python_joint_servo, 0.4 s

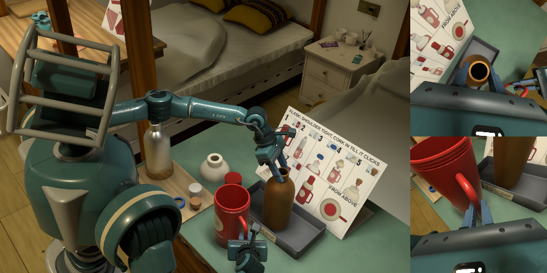R joints -16 38 -7 116 70 -41 -44, 405 -185 108, 58 64 -50, 75 -67 0, 12. L joints 84 -7 -90 45 -83 58 -22, 592 -149 238, 17 -48 -86, -94 -35 1, 41. Torso joints 490. Base. Camera -194 -727 1156, 49 60 -63, 77 -63 0
right.servo_j([-0.279, 0.657, -0.124, 2.029, 1.226, -0.715, -0.772])
right.gripper.move(0.012)
left.servo_j([1.473, -0.117, -1.566, 0.780, -1.454, 1.006, -0.376])
left.gripper.move(0.041)
torso.move(0.490)
base.move(0.000, 0.000, 0.000)

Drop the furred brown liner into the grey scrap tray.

right.servo_j([-0.279, 0.656, -0.125, 2.030, 1.220, -0.715, -0.772])
right.gripper.move(0.000)
left.servo_j([1.473, -0.123, -1.572, 0.773, -1.458, 1.011, -0.375])
left.gripper.move(0.056)
